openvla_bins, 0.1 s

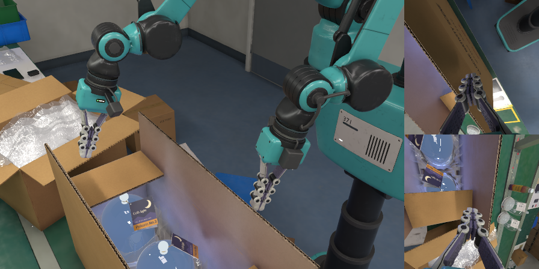R -264 33 875, -31 86 40, -86 -8 -50, 0. L 115 135 781, -25 84 48, 93 8 36, 0. Camera 925, -1 -83 -56

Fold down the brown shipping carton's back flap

116 132 117 128 126 128 0 128 128 128 128 128 128 0
